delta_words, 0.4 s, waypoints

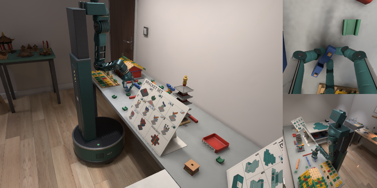R -89 704 1466, 0 100 0, -97 0 -25, 27, tips 0 -21 153, 19 11 153, -19 11 152. Base. Camera 729, 2 45 89, 100 -5 0

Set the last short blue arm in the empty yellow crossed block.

R close 18t500507497i492495497m507496497 B500500500
